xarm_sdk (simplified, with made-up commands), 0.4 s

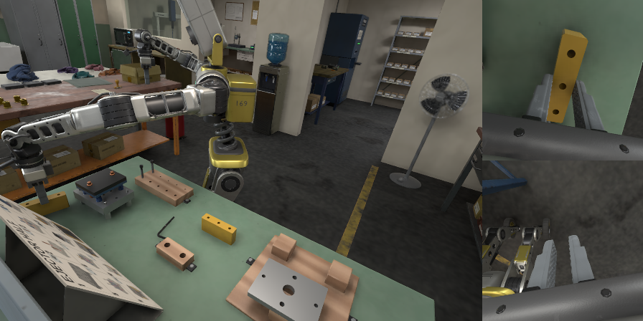R 367 -339 291, 0 0 -100, 23 -97 0, 17. L 577 343 63, -1 0 -100, 57 -82 -1, 26. Base. Camera 95 1053 590, -16 -87 -47, -99 14 9
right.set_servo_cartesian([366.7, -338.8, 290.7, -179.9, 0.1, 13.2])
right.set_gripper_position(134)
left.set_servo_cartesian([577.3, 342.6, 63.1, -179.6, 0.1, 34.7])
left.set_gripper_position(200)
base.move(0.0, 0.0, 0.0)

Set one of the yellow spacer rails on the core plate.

right.set_servo_cartesian([365.2, -339.7, 291.4, -179.8, -0.1, 13.2])
left.set_servo_cartesian([573.7, 334.5, 150.1, -179.8, -0.1, 39.2])
left.set_gripper_position(3)
